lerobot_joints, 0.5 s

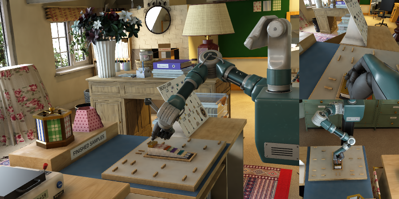R joints 115 26 -127 109 -113 95 8, 577 -153 94, 60 -4 -80, -7 -100 0, 0, tips 21 44 80, 17 51 126, 6 44 75, -10 40 66, -22 38 60. Torso joints 558. Camera -43 1227 597, 40 -89 -21, -91 -40 -6
{"j1.pos": 115.0, "j2.pos": 25.7, "j3.pos": -127.0, "j4.pos": 109.3, "j5.pos": -112.5, "j6.pos": 94.8, "j7.pos": 7.8, "grip.pos": 0, "thumb_x.pos": 20.8, "thumb_y.pos": 44.0, "thumb_z.pos": 80.2, "index_x.pos": 16.6, "index_y.pos": 51.1, "index_z.pos": 125.5, "middle_x.pos": 5.8, "middle_y.pos": 43.7, "middle_z.pos": 74.5, "ring_x.pos": -10.1, "ring_y.pos": 40.2, "ring_z.pos": 66.5, "little_x.pos": -22.2, "little_y.pos": 38.5, "little_z.pos": 59.6, "t1.pos": 558.5}

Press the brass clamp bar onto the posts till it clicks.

{"j1.pos": 124.4, "j2.pos": 30.6, "j3.pos": -121.8, "j4.pos": 122.1, "j5.pos": -103.8, "j6.pos": 102.5, "j7.pos": 9.1, "grip.pos": 0, "thumb_x.pos": 20.7, "thumb_y.pos": 44.1, "thumb_z.pos": 80.3, "index_x.pos": 17.2, "index_y.pos": 48.8, "index_z.pos": 124.5, "middle_x.pos": 5.8, "middle_y.pos": 43.7, "middle_z.pos": 74.4, "ring_x.pos": -9.9, "ring_y.pos": 40.1, "ring_z.pos": 67.0, "little_x.pos": -21.9, "little_y.pos": 38.4, "little_z.pos": 59.3, "t1.pos": 558.7}
